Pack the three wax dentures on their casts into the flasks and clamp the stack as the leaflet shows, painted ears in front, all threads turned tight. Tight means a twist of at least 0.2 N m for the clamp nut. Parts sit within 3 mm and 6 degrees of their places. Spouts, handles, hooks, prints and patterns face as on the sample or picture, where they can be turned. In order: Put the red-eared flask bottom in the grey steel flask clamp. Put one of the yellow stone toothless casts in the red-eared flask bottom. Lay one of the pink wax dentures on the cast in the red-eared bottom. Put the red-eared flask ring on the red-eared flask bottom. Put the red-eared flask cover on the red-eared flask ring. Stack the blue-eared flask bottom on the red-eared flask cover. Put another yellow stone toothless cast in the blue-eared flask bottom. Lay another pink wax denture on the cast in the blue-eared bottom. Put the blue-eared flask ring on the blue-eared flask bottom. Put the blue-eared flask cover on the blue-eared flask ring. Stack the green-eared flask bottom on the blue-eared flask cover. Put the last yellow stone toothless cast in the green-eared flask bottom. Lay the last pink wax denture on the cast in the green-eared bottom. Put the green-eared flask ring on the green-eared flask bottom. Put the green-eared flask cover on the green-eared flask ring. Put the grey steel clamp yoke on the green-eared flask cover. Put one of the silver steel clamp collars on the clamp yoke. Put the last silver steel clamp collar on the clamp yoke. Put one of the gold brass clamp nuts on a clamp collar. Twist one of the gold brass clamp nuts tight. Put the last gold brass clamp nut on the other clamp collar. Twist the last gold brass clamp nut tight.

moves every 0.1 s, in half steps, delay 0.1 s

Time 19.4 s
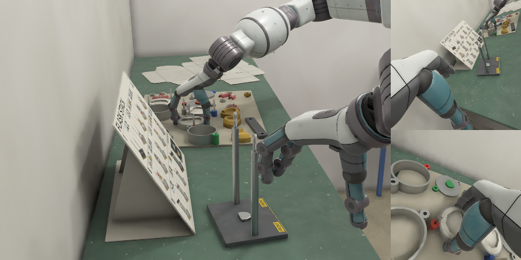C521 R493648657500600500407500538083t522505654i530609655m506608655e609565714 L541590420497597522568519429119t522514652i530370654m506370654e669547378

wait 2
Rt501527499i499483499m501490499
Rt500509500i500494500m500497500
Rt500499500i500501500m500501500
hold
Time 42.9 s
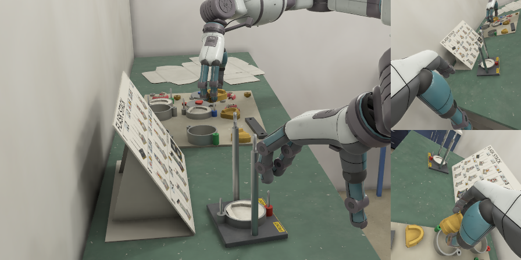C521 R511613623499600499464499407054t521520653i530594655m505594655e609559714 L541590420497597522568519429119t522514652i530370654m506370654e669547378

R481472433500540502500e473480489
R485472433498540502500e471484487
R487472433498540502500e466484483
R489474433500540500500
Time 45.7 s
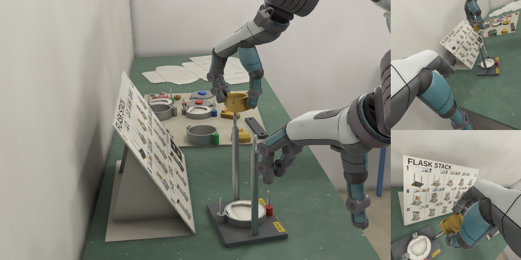C521 R520585514500600501426499567054t521520653i531593655m506594655e548501608 L542590420497597522568519429119t522514652i530370654m506370654e669547378

R507600469e477552452
R503612492e475560472
R502612500e476562480
R500612502e475570486
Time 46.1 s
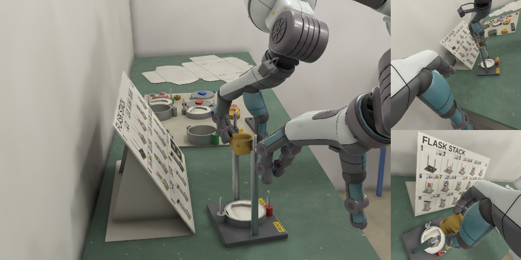C521 R521607508500600501427499568054t521520653i531593655m506594655e543512595 L541590420497597522568519429119t522514652i530370654m506370654e669547378

R502612500e473584489
R502608500e477580486
R500596500e486562481
R500570500e492540485
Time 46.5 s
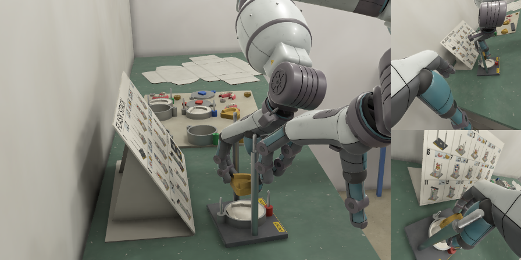C521 R521630508500600501427499568054t521520653i531593655m506594655e538528592 L541590420497597522568519429119t522514652i530370654m506370654e669546378

R500542500
R500514500
hold
hold
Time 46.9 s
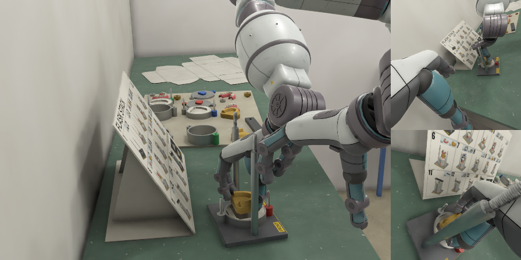C521 R522639508500600501427499568054t521520653i531593655m506594655e537534590 L541590420497597522568519429119t522514652i530370654m506370654e669546378

hold
R500504496502500500500
R497506494
R500510496502498500500
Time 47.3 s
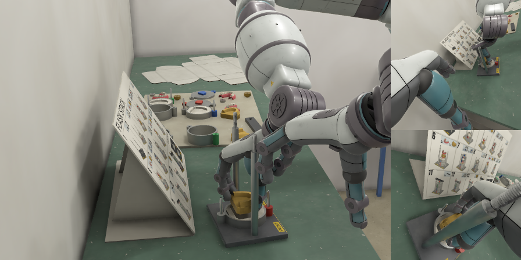C521 R521639507500600502427499568054t521520653i531593655m506594655e537534589 L541590420497597522568519429119t522514652i530370654m506370654e669546378

R500510500
R500510500
R500508500
hold
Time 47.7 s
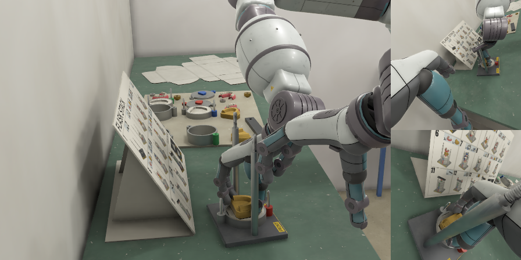C521 R521641507500600502426498567054t521520653i531593655m506594655e537536588 L541590420497597522568519429119t522514652i530370654m506370654e669546378

R500502500
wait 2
Rt501509499i499495499m501497499
Rt501500500i500499500m500499500
Rt500499500i500501500m500501500
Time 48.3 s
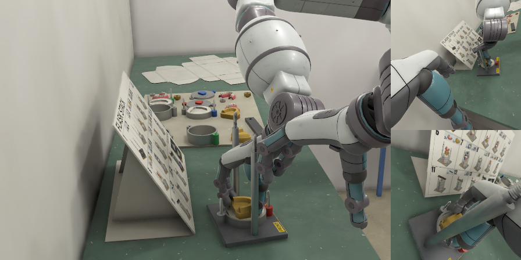C521 R521642507500600502426498567054t521519653i531594655m506594655e537536588 L541590420497597523568519429119t522514652i530370654m506370654e669546378

hold
Rt499500500i500501500m500501500
Rt500499500i500501500m500501500
Rt500496500i500505500m500505500
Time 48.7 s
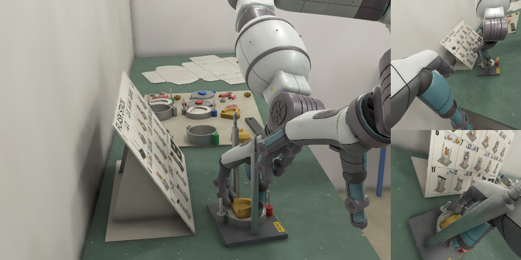C521 R521642507500600502426498567057t521518653i531595655m506595655e537536588 L541590420497597523568519429119t522514652i530370654m506370654e669546378

Rt500494500i499508500m500508500
Rt500496500
hold
hold
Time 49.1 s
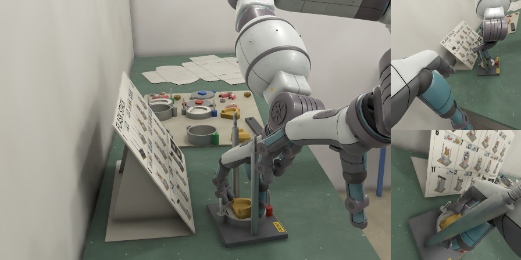C521 R521642507500600502426498567070t521513653i530603655m506603655e537536588 L541590420497597523568519429119t522514652i530370654m506370654e669546378

hold
R500494500
R500482500
R500458500
R500432500e507454511
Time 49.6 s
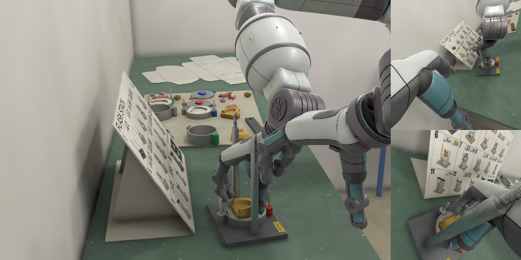C521 R521639507500600502426498567070t521513653i530603655m506603655e537535588 L541590420497597523568519429119t522514652i530370654m506370654e669546378

R500410500e511440513 Le500506500
R502396500e516436517
R500388500e518436516
R500390502e518442518
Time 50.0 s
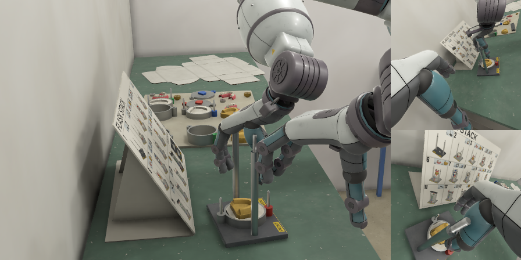C521 R521619507499600502426498567070t521513653i530603655m506603655e539524592 L541590420497597523568519429119t522514652i530370654m506370654e669547378

R498386500e520440520
R500392504e522444516
R500396518e523442532
R500408544
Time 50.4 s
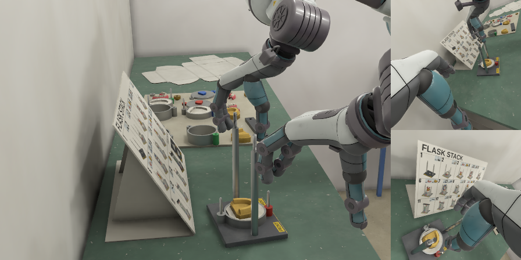C521 R521596508500600502426498567070t521513653i530603655m506603655e543511596 L541590420497597523568519429119t522514652i530370654m506370654e669547378

R501432574
R500462599e519470595
R501488610502498500500e533454595
R501500612e538458599
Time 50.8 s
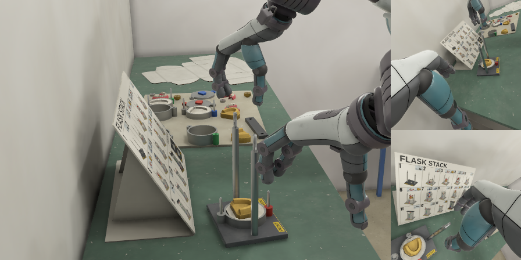C521 R522583524499600502426498567070t521513653i530603655m506603655e548503612 L541590420497597523568519429119t522514652i530370654m506370654e669547378

R503506610502498500500e530484604
R503512610e527504608
R501516610500496500500e529512610
R501520610500496500500e533518609
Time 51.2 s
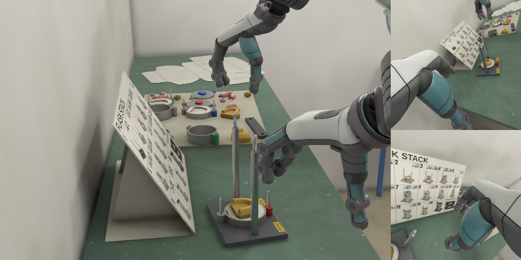C521 R522585548499600502425498566070t521513653i530603655m506603655e555498634 L542590420497597523568519429119t522514652i530370654m506370654e669547378

R501522610502496500500e537520607
R503526610502496500500e535542609
R503524608502496502500
R503528608502496500500
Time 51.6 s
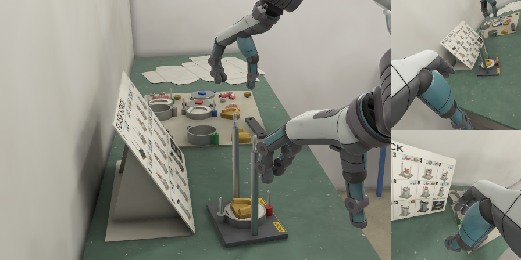C521 R522590571499600503422497563070t521513653i530603655m506603655e562504658 L541590420497597523568519429119t522514652i530370654m506370654e669547378

R501528608500496500500
R501528608500496500500e568540602
R503528608500496502500e576540595
R502526606502496502500e578554595
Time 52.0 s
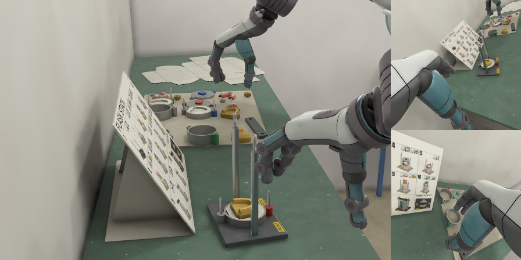C521 R523596595498600503420497560070t521513653i530603655m506603655e574514681 L541590420497597523568519429119t522514652i530370654m506370654e669547378

R502528606502496502500e582570594
R503528608500496502500e591576590
R503530608500496502500e597588585
R503528608
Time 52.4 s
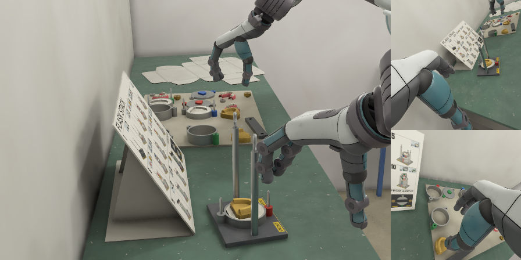C521 R523602617497600503418496558070t521513653i530603655m506603655e592527701 L541590420497597523568519429119t522514652i530370654m506370654e669547378

R503528608500496500500
R501528608500496502500
R501528608502496502500
R503528608502496502500
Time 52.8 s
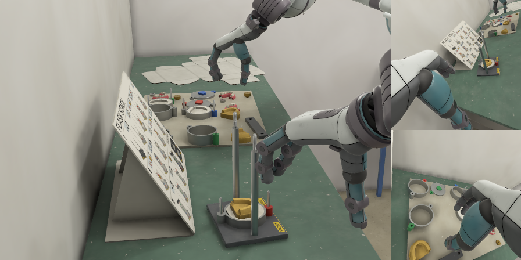C521 R524608641497600503417496555070t521513653i530603655m506603655e615544715 L541590420497597523568519429119t522514652i530370654m506370654e669547378

R502528606500496502500
R503528608500496502500
R501526608
R501528608500498502500
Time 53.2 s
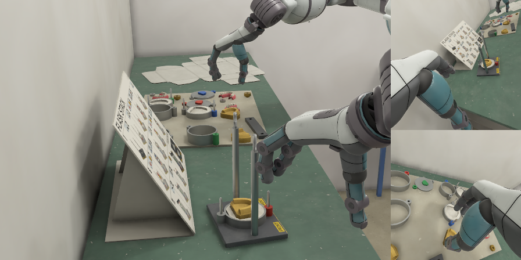C521 R524614664496600504415495552070t521513653i530603655m506603655e636556721 L541590420497597523568519429119t522514652i530370654m506370654e669547378

R500530606500498502500
R502534606500498502500e572536501
R501542596500498502500e556532499
R502550582
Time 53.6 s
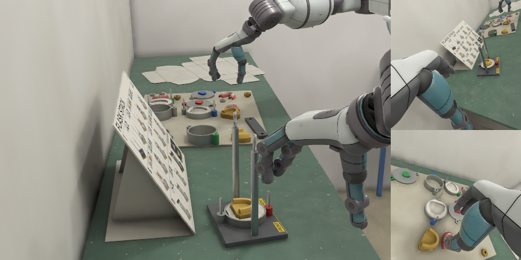C521 R525621687496600503414495551070t521513653i530603655m506603655e653564722 L541590420497597523568519429119t522514652i530370654m506370654e669547378

R502550556
R501542526
R499526506
hold
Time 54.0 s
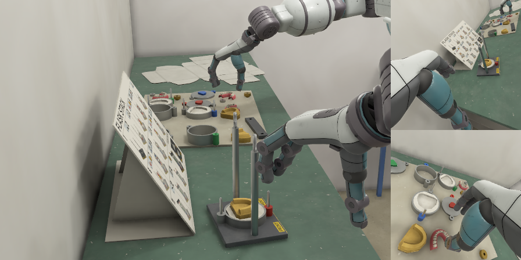C521 R525631697495600503414494551070t521513653i530603655m506603655e658567722 L541590420497597522568519429119t522514652i530370654m506370654e669547378

hold
R500500500
hold
R500502500t500505500i500497500m500496500
R500506500t500509500i500493500m500493500
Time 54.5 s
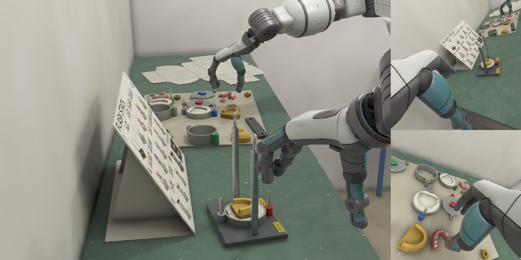C521 R525631697495600503414494551070t521513653i530603655m506603655e658567722 L541590420497597522568519429119t522514652i530370654m506370654e669547378

R500510500t500511500i500490500m500490500
R500512500t500511500i500489500m500490500
R502512500t500510500i500489500m500489500
R502512500t500509500i500490500m500489500
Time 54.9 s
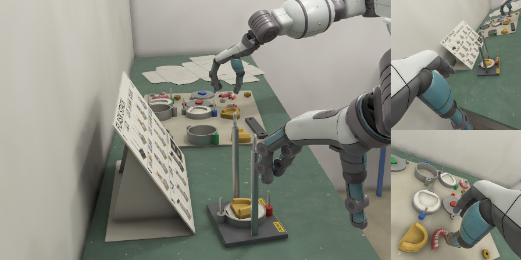C521 R525633697495600504414494551048t521524653i530592655m506593655e658567722 L541590420497597523568519429119t522514652i530370654m506370654e669547378

R500514500t500508500i500495500m500494500
R500514500t500503500i500495500m500495500
R500514500i500499500m500499500
R500514500t500503499i500496499m500497499
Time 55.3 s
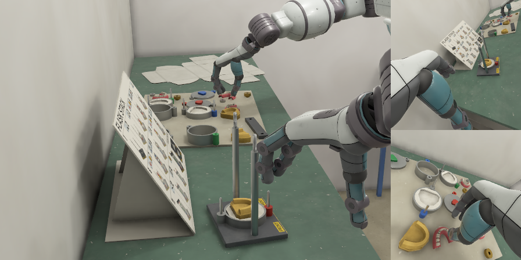C521 R525636697495600503414494551029t521534653i530583655m506583655e658566722 L541590420497597522568519429119t522514652i530370654m506370654e669547378

R500512500t500501500i500498500m500498500
R500512500500502500500t500502500i500498500m500499500
R500512500t501508498i500495499m500497499
R500514500t500501500i500499500m500499500
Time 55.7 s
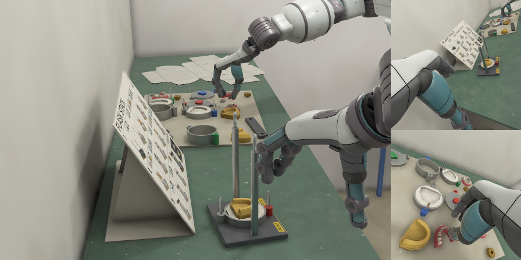C521 R525639697495600504414494551025t521535653i530580655m506580655e657566722 L541590420497597522568519429119t522514652i530370654m506370654e669547378

R502514500i500502500m500501500
R502514502
R500514502
R500514500
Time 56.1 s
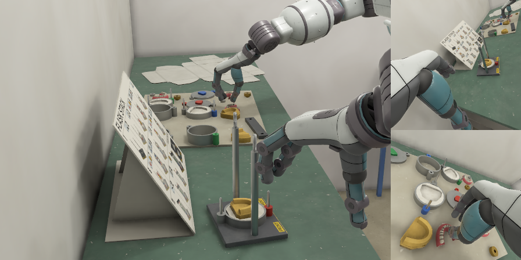C521 R525641697495600504415494552023t521537653i530580654m506580654e657566722 L541590420497597522568519429119t522514652i530370654m506370654e669547378

R500512500
R500512500
R500514500
R500514500
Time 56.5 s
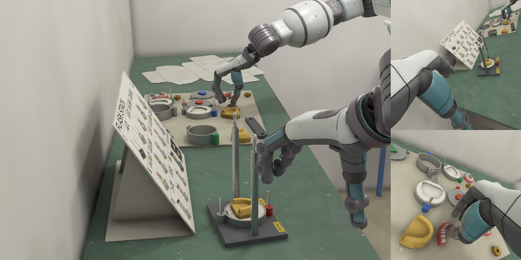C521 R525644697495600504415494552024t521536653i530580654m506581654e656565722 L541590420497597522568519429119t522514652i530370654m506370654e669547378

R500512500
R500510500
R500508500
hold
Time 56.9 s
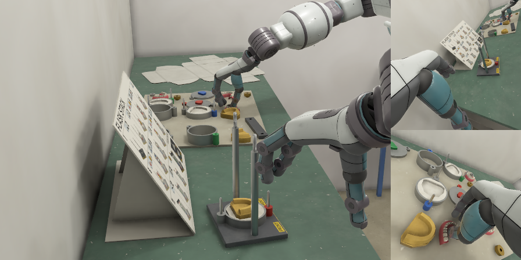C521 R525647697495600504415494552024t521536653i530580654m506581654e655565722 L541590420497597522568519429119t522514652i530370654m506370654e669547378

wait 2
Rt500503500i500498500m500497500
R500500498t500505500i500496500m500495500
hold
Rt500504500i500496500m500495500
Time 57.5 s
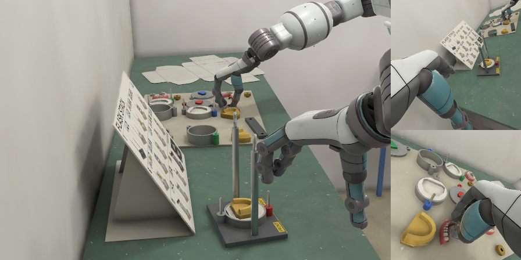C521 R525647697495600504415494552019t522539653i530578654m506578654e655565722 L541590420497597523568519429119t522514652i530370654m506370654e669547378

Rt500504500i500496500m500495500
Rt500504500i500496500m500495500
Rt500504500i500496500m500495500
Rt500504500i500496500m500495500
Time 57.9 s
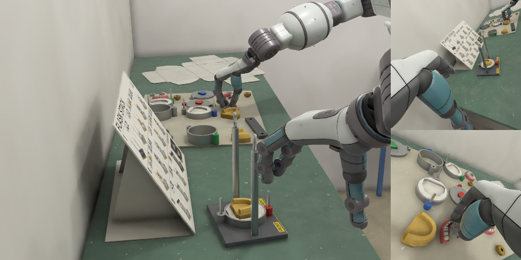C521 R525647697495600504415494552009t522544653i530573654m506572654e655565722 L541590420497597523568519429119t522514652i530370654m506370654e669547378

Rt500499500i500496500m500499500
Rt500503498i500499499
Rt500508498i500498499m500499499
Rt501511497i500497499m500498499
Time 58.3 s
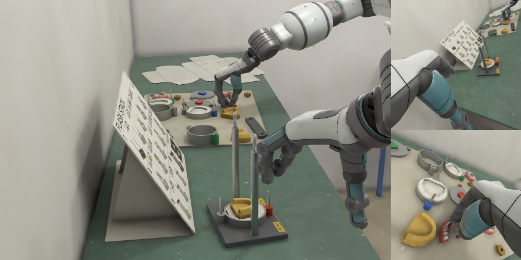C521 R525647697495600504415494552006t522544653i530571655m506569655e655565722 L541590420497597523568519429119t522514652i530370654m506370654e669547378

Ri500495498m500497498
Ri500493498m500496499
R500496500
R500488500
